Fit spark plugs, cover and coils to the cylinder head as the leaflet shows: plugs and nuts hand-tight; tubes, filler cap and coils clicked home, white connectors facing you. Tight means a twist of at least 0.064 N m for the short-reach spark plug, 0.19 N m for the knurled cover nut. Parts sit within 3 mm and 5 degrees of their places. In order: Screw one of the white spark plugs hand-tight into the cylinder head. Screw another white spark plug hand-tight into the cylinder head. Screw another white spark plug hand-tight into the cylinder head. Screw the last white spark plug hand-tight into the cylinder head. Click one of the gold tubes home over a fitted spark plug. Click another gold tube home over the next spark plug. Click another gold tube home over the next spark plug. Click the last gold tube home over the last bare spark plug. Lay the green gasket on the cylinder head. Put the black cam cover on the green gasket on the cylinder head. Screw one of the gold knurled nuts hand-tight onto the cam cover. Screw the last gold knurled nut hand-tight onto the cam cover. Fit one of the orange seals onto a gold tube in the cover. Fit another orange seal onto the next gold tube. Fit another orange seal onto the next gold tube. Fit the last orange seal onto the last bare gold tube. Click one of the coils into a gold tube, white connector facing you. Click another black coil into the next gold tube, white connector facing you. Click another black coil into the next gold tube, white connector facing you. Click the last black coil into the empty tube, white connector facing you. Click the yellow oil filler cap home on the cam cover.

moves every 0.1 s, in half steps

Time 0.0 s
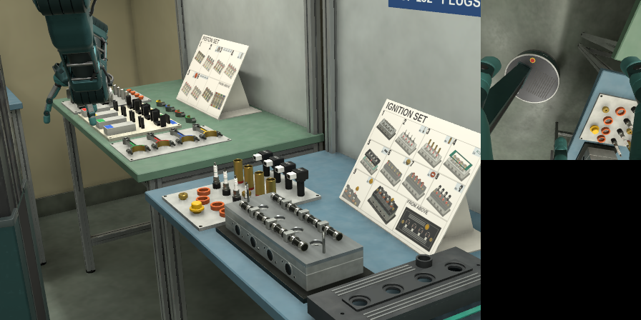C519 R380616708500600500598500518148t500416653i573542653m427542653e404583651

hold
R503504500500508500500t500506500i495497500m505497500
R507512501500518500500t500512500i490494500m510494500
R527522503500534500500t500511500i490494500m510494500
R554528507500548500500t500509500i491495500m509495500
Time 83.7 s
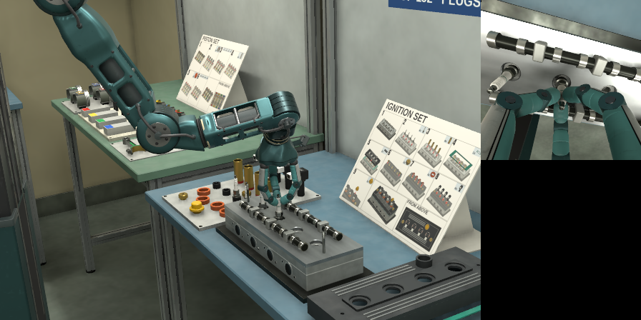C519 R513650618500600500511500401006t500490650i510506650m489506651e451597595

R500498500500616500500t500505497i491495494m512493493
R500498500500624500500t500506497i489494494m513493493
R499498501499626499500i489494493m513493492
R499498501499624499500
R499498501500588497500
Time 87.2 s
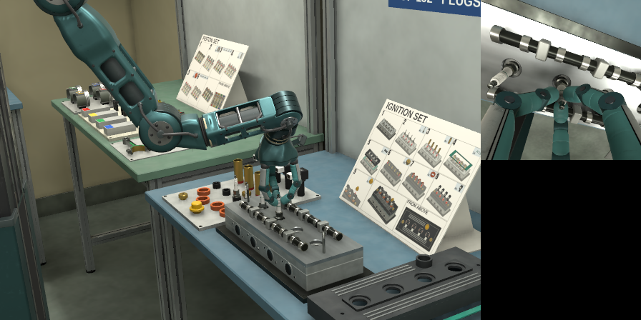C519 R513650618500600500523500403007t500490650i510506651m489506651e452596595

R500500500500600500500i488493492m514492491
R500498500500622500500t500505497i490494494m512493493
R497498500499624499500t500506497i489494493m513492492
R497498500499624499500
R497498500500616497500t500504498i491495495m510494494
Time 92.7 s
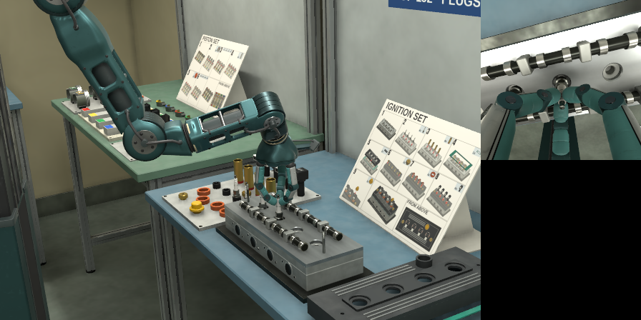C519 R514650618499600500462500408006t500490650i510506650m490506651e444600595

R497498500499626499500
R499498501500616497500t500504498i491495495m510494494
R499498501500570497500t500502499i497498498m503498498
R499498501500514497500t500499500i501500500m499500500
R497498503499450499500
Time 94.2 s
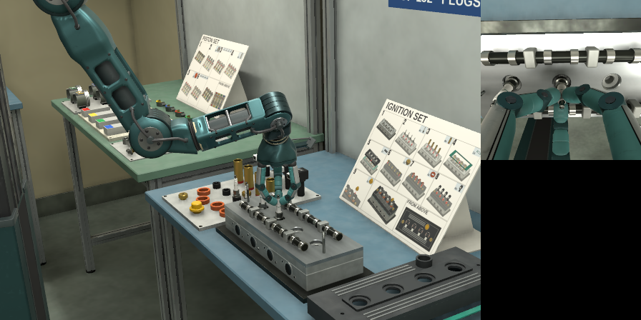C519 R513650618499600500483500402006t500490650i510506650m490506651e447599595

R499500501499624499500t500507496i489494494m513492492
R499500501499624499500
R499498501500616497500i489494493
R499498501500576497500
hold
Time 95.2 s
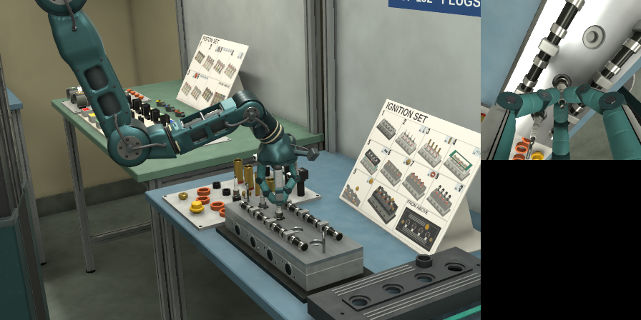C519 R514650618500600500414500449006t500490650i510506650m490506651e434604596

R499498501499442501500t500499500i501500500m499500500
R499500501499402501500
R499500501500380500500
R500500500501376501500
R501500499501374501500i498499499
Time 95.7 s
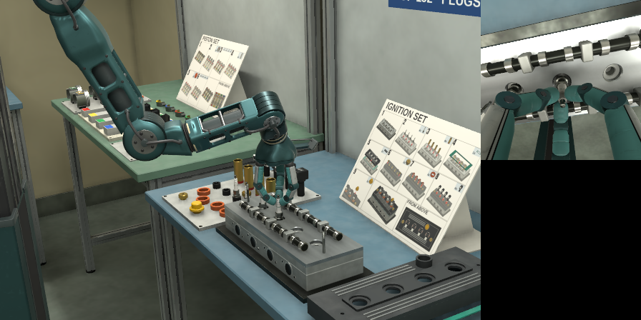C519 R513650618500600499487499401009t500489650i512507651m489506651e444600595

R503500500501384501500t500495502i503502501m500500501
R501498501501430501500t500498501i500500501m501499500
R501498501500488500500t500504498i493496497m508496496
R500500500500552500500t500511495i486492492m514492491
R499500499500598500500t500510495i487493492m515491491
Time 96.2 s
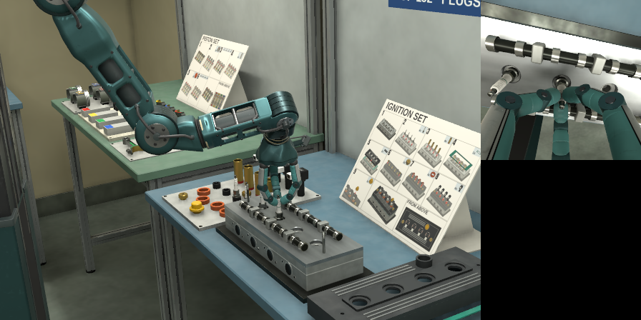C519 R514650618500600500505500400006t500491649i510506650m489506651e450597595

R499500499500620500500
R497500500499626499500
R497498500499626499500m513493492
R499498501500618500500t500505497i492495495m510494494
R499498501501572499500t500502499i497498498m503498498
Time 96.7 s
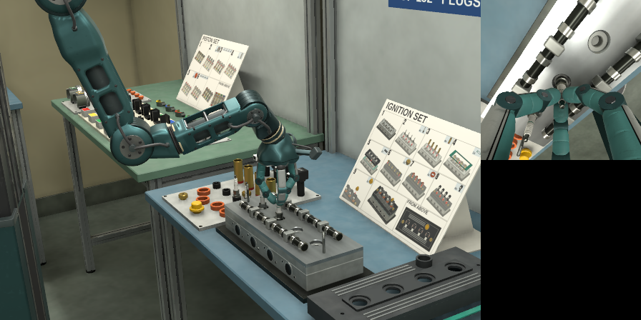C519 R514650618499600500416499446006t500491649i510506650m490506651e436603596

R497498503500514497500t500499500i501500500m499500500
R496498502499448499500
R497500500497402500500
R500502500500380500500i498499499
R503500500501376501500t500502499
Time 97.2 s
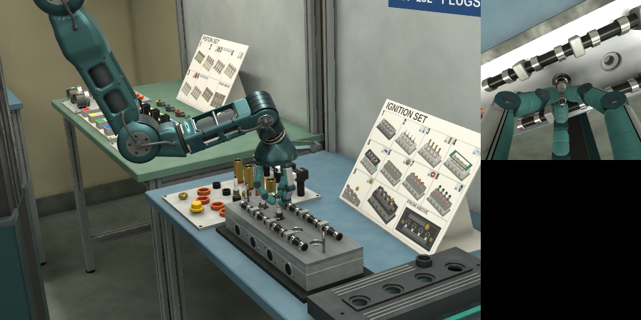C519 R513650618500600499466499406009t500489650i512507651m489506651e441602595

R503498500501376501500
R501498501501384501500t500495503i503502502m498501502
R501498501501430501500t500499500i498499499m504498498
R500500500500488500500t500505498i492495496m510494495
R499500499500552500500t500511495i486492492m516491491
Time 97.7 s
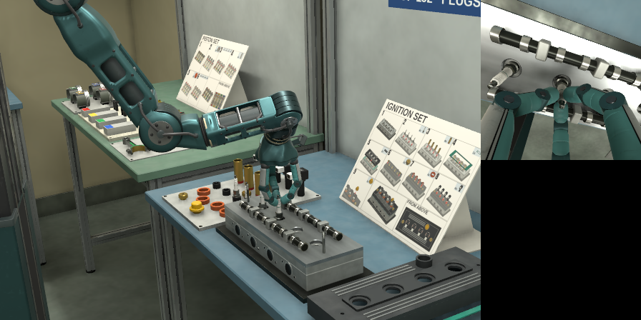C519 R513650618500600500523500403007t500490650i510506650m489506651e452596595

R500500500500598500500t500508496
R500500500500620500500t500505497i490494494m512493492
R500498500499626499500t500506497i489494494m513492492
R497498500499626499500
R499498501500616497500t500505498i491495495m510494494
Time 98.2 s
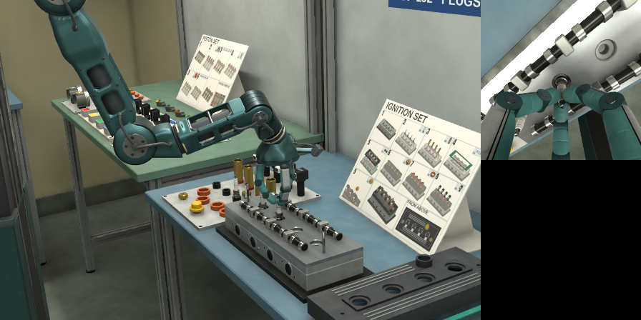C519 R514650618499600500426499433006t500490650i510506650m490506651e438603596

R499498501500572497500t500502499i497498498m503498498
R499498501500514497500t500499500i500500499m499500500
R497500500500450500500i500500499
R497500500500402500500
R500500500500380500500i498499500
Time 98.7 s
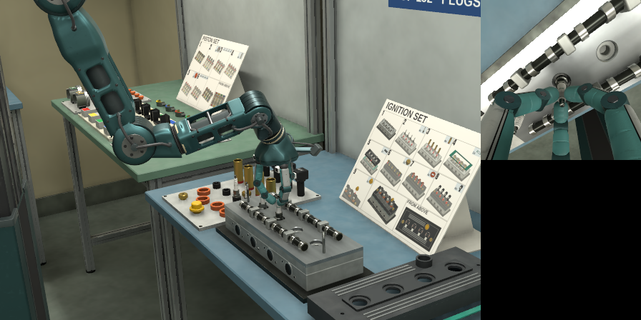C519 R513650618500600500446500416009t500488650i512507650m489506651e438603595

R501500501500376500500t500502499i498499500
R503500500500374500500
R503498500501384501500t500495502i503502501m498501501
R501498501501430501500t500499501i497498499m504498498
R500498500500488500500t500505498i491495495m511494494
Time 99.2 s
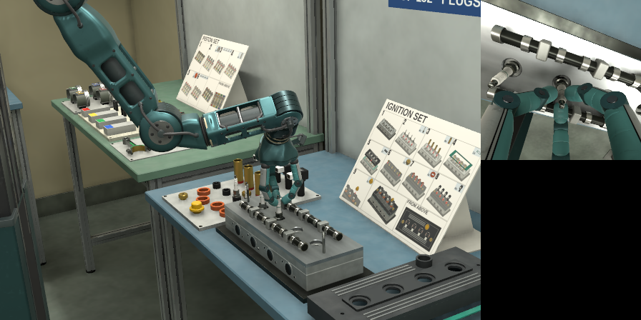C519 R513650618500600500529500404010t500487651i511507651m488507652e453596595

R499500499500552500500t500511495i486492492m516491491
R500500500500598500500
R500500500500620500500t500506497i490494494m512493493
R499498501500626500500t500507496i489494493m514492491
R499498501499626499500
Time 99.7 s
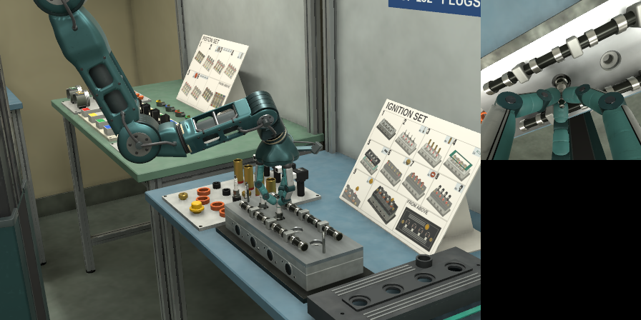C519 R514650618499600500442499418005t500490650i510506650m490506651e441602595

R499498501500616497500m513492492
R499498501500576497500
R499498501500530497500
hold
hold
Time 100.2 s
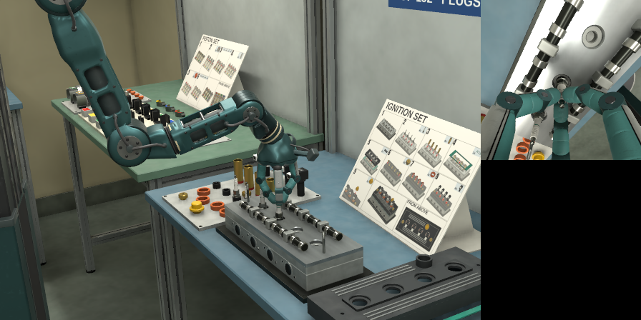C519 R514650618500600500412500452005t500490650i510506650m490506651e434604596

R497498503500494500500t500505497i491495495m510494494
R497498503500482500500t500502499i497498498m504498498
R499498501499444501500t500499500i501500500m499500500
R499500501499402501500
R499500501500380500500
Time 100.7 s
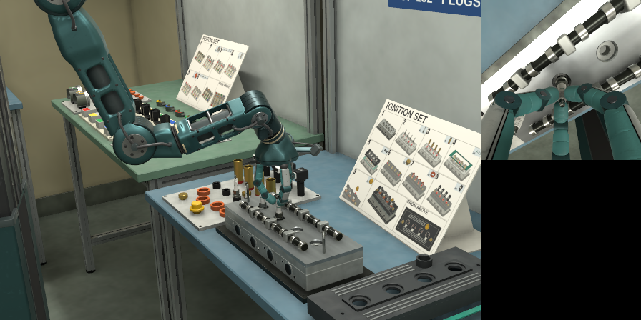C519 R513650618500600499446499416009t500489650i512507651m489506651e438603596

R500500500500376500500
R503500500501374501500t500501500i498499499
R503498500501384501500t500495502i503502501m500500501
R501498501501430501500t500498501i499500500m501499500
R500500500500488500500t500504499i493496497m508495496
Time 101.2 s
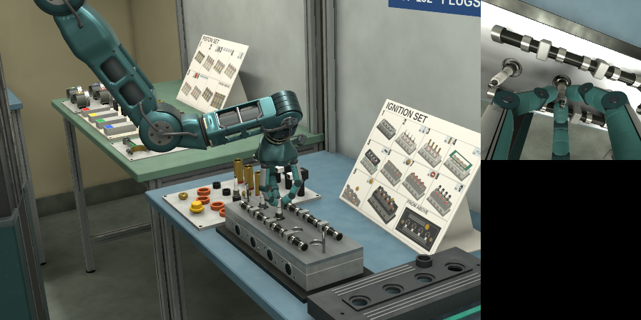C519 R513650618500600500529500404012t500486651i513507651m488507652e453596595

R500500500500552500500t500510495i487492493m514492491
R501500499500598500500t500509495i488493493m515491491
R500500500500620500500
R499498501500626500500t500506497
R497498500499626499500
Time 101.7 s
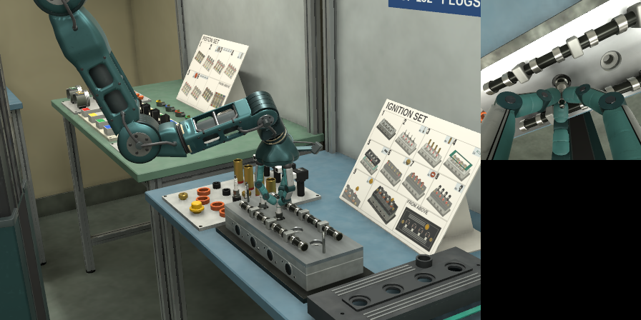C519 R514650618499600500442499419006t500490650i510506650m490506651e441602595

R499498501500616497500t500505498i492495495m510494494
R499498501500570497500t500502499i497498498m503498498
R499498501500514497500t500500499i501500500m499500500
R499498501500450500500
R497500500499402501500i499499500
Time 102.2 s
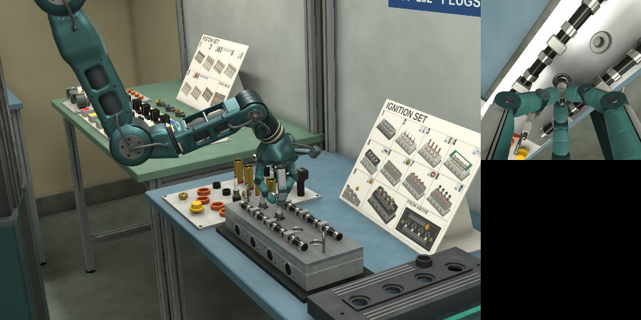C519 R513650618499600500429499430009t500489650i512507651m489506651e436603596

R500500500500380500500t500501500
R500500500500376500500i498499499
R501500499500374500500
R503500500501384501500t500497502i499500500
R501498501501430501500t500502500i494497498m506496497
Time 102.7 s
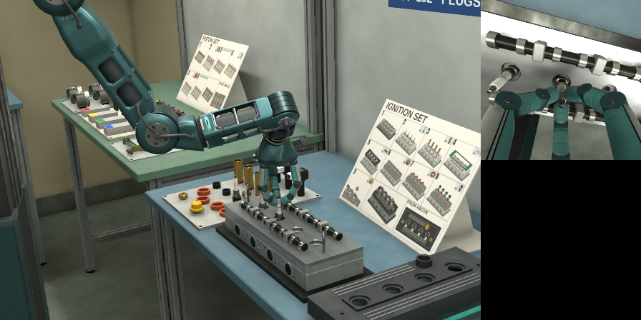C519 R513650618500600500526500403010t500488651i512507651m488507651e451597595

R501498501501488501500t500507497i489493494m513493493
R500500500500552500500t500509495i487493492m515491491
R500500500500598500500t500503498i493496496m510494495
R500498500499620499500t500503498i492496496m510494494
R499498501499624499500t500505497i491495494m511493493
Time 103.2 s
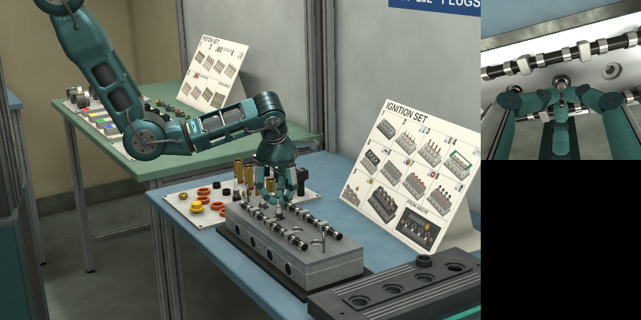C519 R514650618499600499462499407006t500490650i510506651m490506651e444600595

R499500501499626499500t500506496i489494493m513493492
R499498501501618499500t500505497i491495494m510494494
R499498501501572496500t500501500i497498499m503498499
R499498501500514497500t500499500i501500500m499500500
R497498500499448499500t500499500
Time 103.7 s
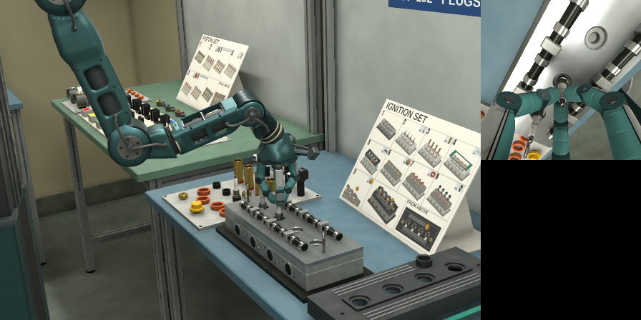C519 R513650618500600500417500444009t500489650i512507651m489506651e435603596

R497500500499402501500
R500502500500380500500
R503500500500376500500t500501500
R503498500500374500500i498499499
R501498501501384501500t500496502i503502501m500500501
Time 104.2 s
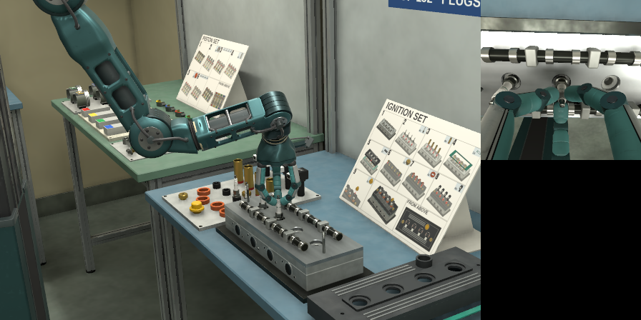C519 R513650618501600499509499400009t500488650i512507651m488507651e447599595

R501498501501430501500t500499500i498499499m503498499
R501500499501488501500t500505498i491495496m510494495
R501500499499552501500t500511495i486492492m515491491
R500500500499598501500t500509496
R500500500500620500500t500505497i491495494m512493492
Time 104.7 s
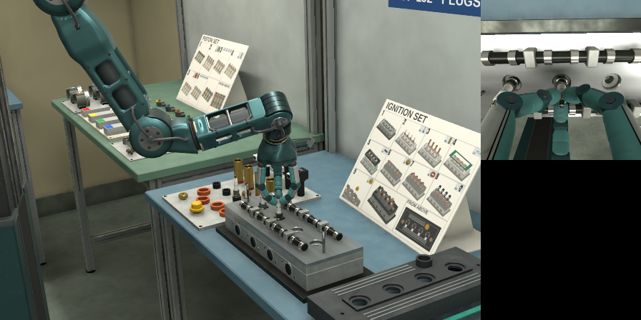C519 R514650618499600500483500401006t500491650i510506650m490506651e447599595

R497500500499624499500t500506496i489494493m513492491
R497500500499624499500t500506497
R499498501500616497500
R499498501500576497500m512493493
R499498501500530497500
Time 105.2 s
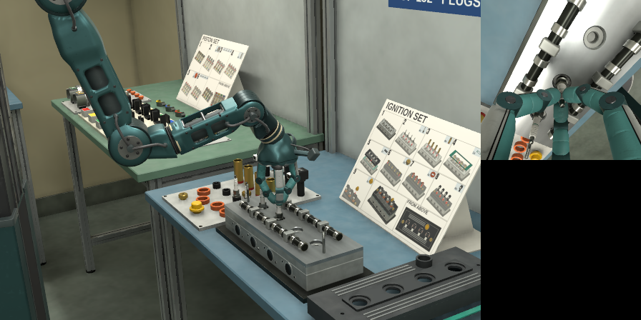C519 R514650618500600500413500451006t500490650i510506650m490506651e435604596

hold
Rm513493492
Rt500505497i491495495m510495494
R499498501500494500500t500502499i497498498m503498498
R499498501499482501500t500499500i501500500m499500500
R499500501499444501500
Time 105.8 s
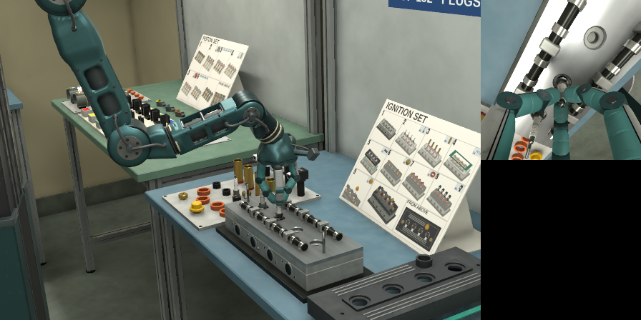C519 R514650618500600500415500447008t500490650i511507650m489506651e435603596

R497500500499402501500
R499500499500380500500
R500500500500376500500t500501500i498499499
R503500500501374501500
R501500501501384501500t500496502i503502502m500500501
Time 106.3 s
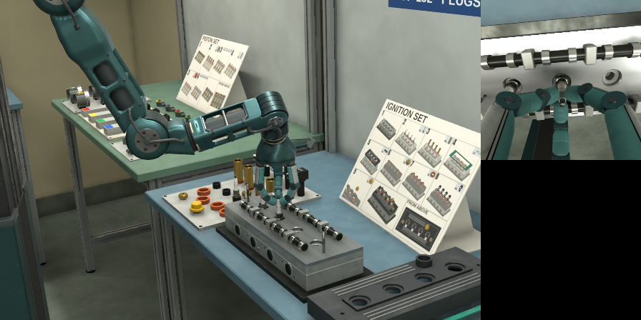C519 R513650618500600499499499400009t500489650i512507650m489507651e447599595

R501498501501430501500t500498501i501500501m501499500
R500498500500488500500t500504498i494497497m507496496
R501500499500552500500t500510495i487493493m514492492
R501500499500598500500t500510495i487493493m515491491
R500500500500620500500
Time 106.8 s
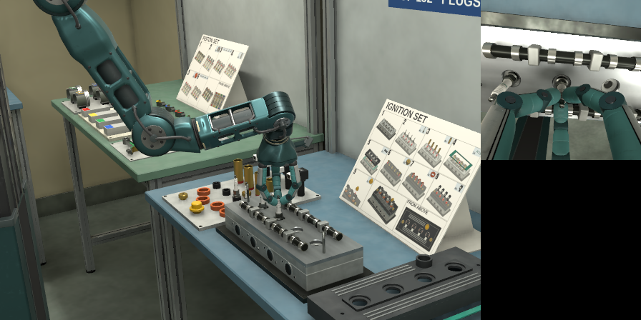C519 R514650618500600500494500400006t500490650i510506650m490506651e447599595

R499500501500626500500t500507497i490494494
R497498500499624499500
R497498500499616499500t500505497i492495495m510494494
R499498501500570497500t500502499i497498499m503498499
R499498501500514497500t500500499i501500500m499500500
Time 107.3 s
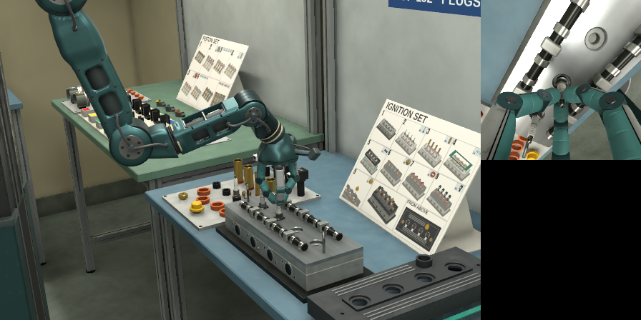C519 R514650618499600500414500448006t500490650i511506650m490506651e435603596

R497500500500450500500
R497500500499402501500
R500502500500378500500t500501500
R501500501500376500500i498499499
R501500499500374500500
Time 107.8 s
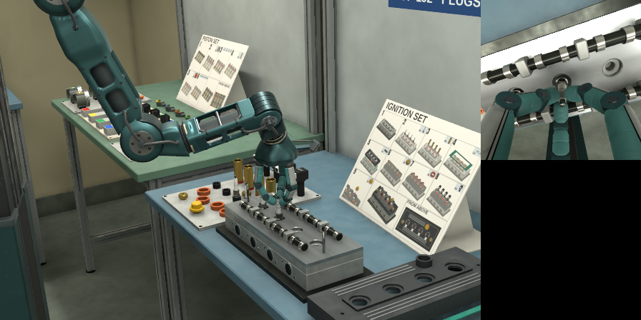C519 R513650618500600499476499403009t500489650i512507651m489507651e444600595

R501498499501384501500t500497502i501500501
R501498501501430501500t500502499i495497498m507496497
R501498501501488501500t500507496i489494494m513493493
R500500500500552500500t500509495i487493492m515491491
R500500500499598499500
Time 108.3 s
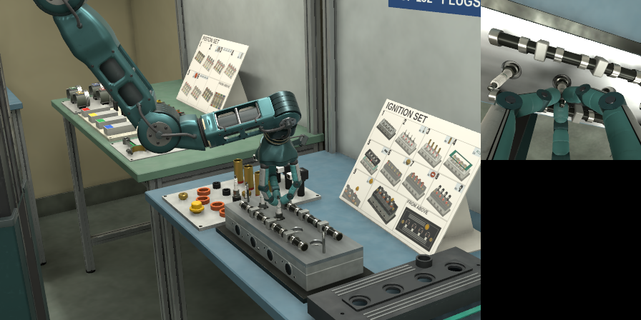C519 R513650618500600500514500401006t500490650i510506650m489506651e450597595

R500500500499620499500t500506498i491495495m512493493
R500500500500626500500t500507497i489494494m513492492
R499500499500626500500
R499500501501616499500t500505497i491495495m510494494
R499498501500570497500t500502499i497498498m503498498
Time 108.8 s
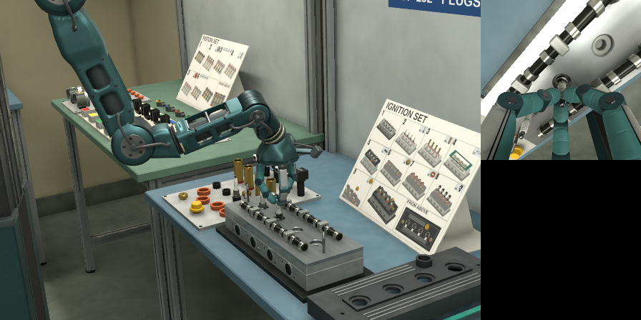C519 R514650618499600500420499440006t500491650i510506650m490506651e436603596

R499498501500514497500t500499500i501500500m499500500
R497500500499450499500
R497500500499402501500
R500502500499380501500
R503500500500376500500
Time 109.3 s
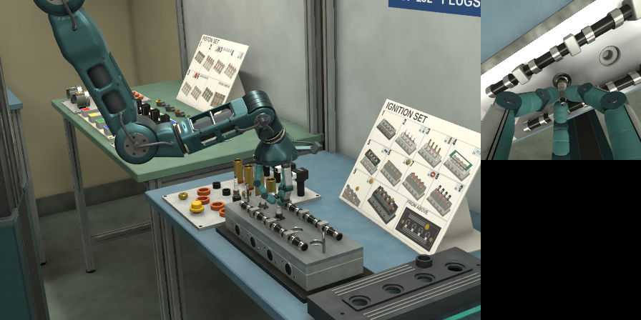C519 R513650618500600499455499411009t500489650i513507651m489506651e441602595

R501500499500374500500i498499499
R501498499501384501500t500496502i502501501m498501501
R501498501501430501500t500501500i497498499m504497498
R501498501501486501500t500506497i491495495m511494494
R500500500500550500500t500511494i486492492m515491491
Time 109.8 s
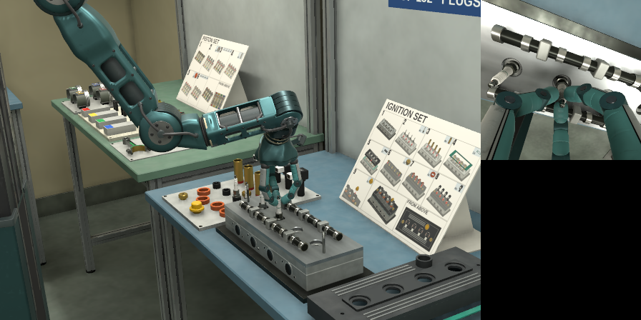C519 R513650618500600500527500404007t500490650i511506650m489507651e452596595

R500500500500598500500t500508496i488493493
R500500500500622500500t500506497i491495495m512493493
R497500500500624500500t500507497i489494494m514492492
R497500500499626499500
R499498501499616499500t500507496
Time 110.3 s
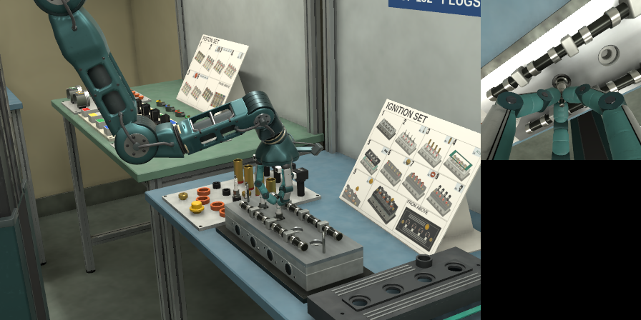C519 R514650618499600500433499425005t500490650i510506650m490506651e438603596

R499498501500576497500
Ri488493493
hold
hold
R499498501500494500500t500504498i494497496m507496496
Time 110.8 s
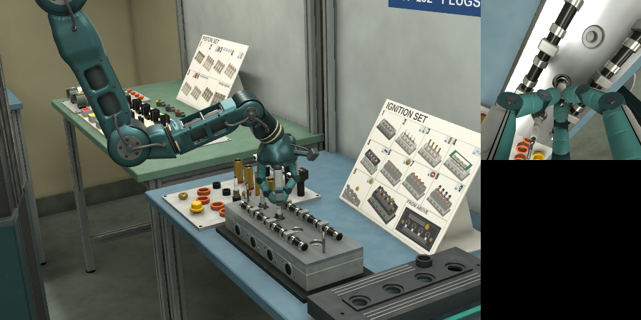C519 R514650618500600500412500452005t500491650i510506650m490506651e434604596

R497498503500482500500t500500501i500500501m501500500
R497500503499444501500t500499500i501500500m499500500
R497500500499402501500
R499502499499380501500
R503500500500374500500
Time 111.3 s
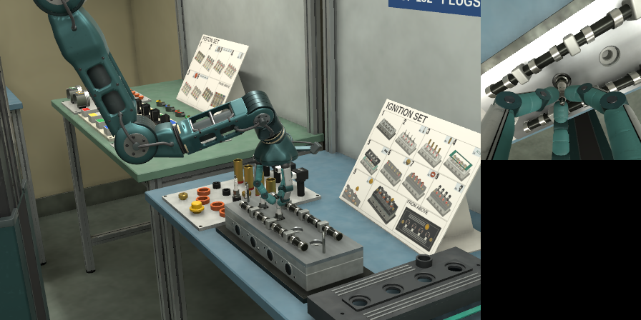C519 R513650618500600499455499411009t500488651i512507651m489506651e441602595

R503500500501374501500
R503498500501384501500t500496502i502501501m498501501
R501498501501432501500t500501500i497498499m504498498
R500498500500488500500t500506497i491495495m511494494
R499500499500552500500t500511495i486492492m516491491
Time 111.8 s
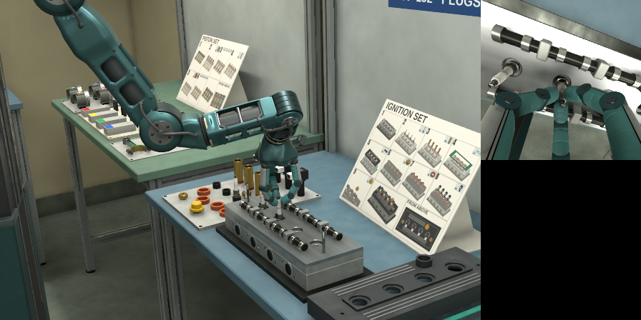C519 R513650618500600500527500404007t500489650i510506650m489507652e452596595

R500500500500598500500t500506497i490494495m513493493
R500500500500620500500t500504498i493496496m510494494
R499500499500626500500t500505497i491495494m512493493
R497500500499626499500t500506497i489494493m513492492
R499500501499616499500t500505497i491495495m511494494
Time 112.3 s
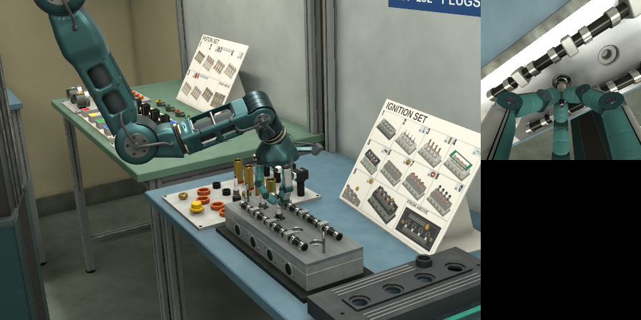C519 R514650618499600500433499426006t500490650i510506650m490506651e438603596

R499498501500570497500t500502499i497498499m503498498
R499498501500514497500t500499500i501500500m499500500
R496500502500450500500
R497500500499402501500
R500500500500380500500
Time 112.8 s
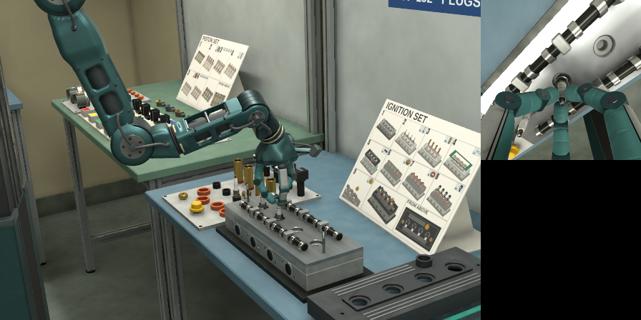C519 R513650618499600499437499423009t500488650i512507651m489506651e438603596

R503500500500376500500
R503500500500376500500
R501498501501384501500t500496502i503502501m500500501
R500498500501428501500t500500501i498499499m504498498
R501500499501486501500t500505498i492495496m510494495
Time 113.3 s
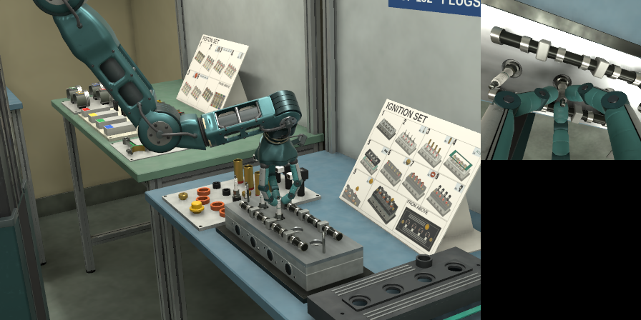C519 R513650618500600500528500404012t500487651i513507651m488507652e453596595

R501500499500552500500t500511494i486492492m515491490
R500500500499600499500t500508495i488493493m514492491
R500498500499622499500t500505497i490495495m512493493
R500498500500624500500t500506497i489494494m513492492
R500498500500624500500
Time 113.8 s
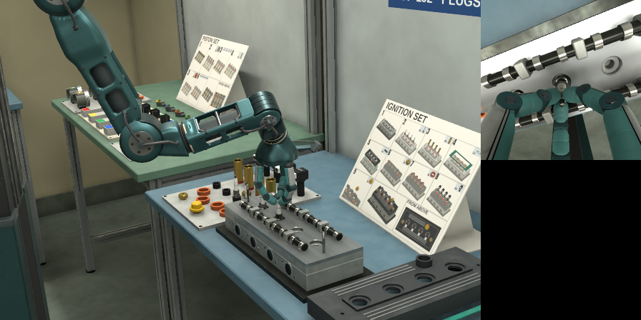C519 R514650618499600499451499413006t500490650i510506650m490506651e441602595

R499498501500616497500
R499498501500576497500
R499498501500530497500i488493493
hold
hold
